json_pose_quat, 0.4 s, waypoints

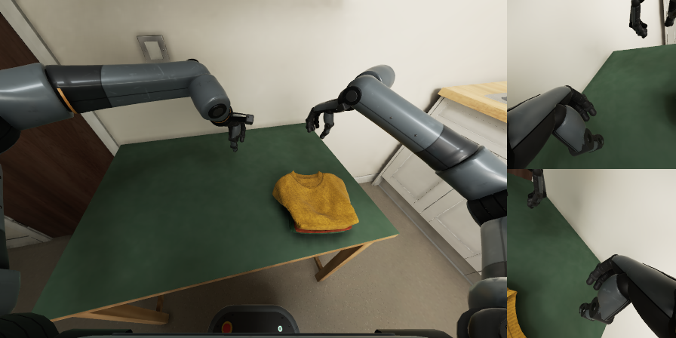R 662 -233 176, 0 -1 -100, 84 54 0, 37, tips 17 20 124, 26 73 125, 6 74 125, -15 73 121. L 601 56 171, 0 0 -100, -98 22 0, 37, tips 17 -20 123, 26 -73 124, 6 -73 125, -15 -74 121. Base. Head 0 46. Camera 130 0 525, 70 0 -72, 0 -100 0
{"right": {"position": [0.662, -0.233, 0.176], "rotation": [0.002, 0.481, 0.877, -0.003], "gripper": 0.037, "thumb": [0.017, 0.020, 0.124], "index": [0.026, 0.073, 0.125], "middle": [0.006, 0.074, 0.125], "ring": [-0.015, 0.073, 0.121]}, "left": {"position": [0.601, 0.056, 0.171], "rotation": [0.000, -0.626, 0.779, -0.001], "gripper": 0.037, "thumb": [0.017, -0.020, 0.123], "index": [0.026, -0.073, 0.124], "middle": [0.006, -0.073, 0.125], "ring": [-0.015, -0.074, 0.121]}, "base": [0.000, 0.000, 0.000], "head": [0.001, 0.800]}

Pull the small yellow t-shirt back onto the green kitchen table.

{"right": {"position": [0.662, -0.233, 0.175], "index": [0.026, 0.074, 0.125], "ring": [-0.015, 0.074, 0.121]}, "left": {"position": [0.601, 0.057, 0.170], "index": [0.026, -0.073, 0.125]}, "base": [0.000, 0.000, -0.147], "head": [-0.001, 0.799]}
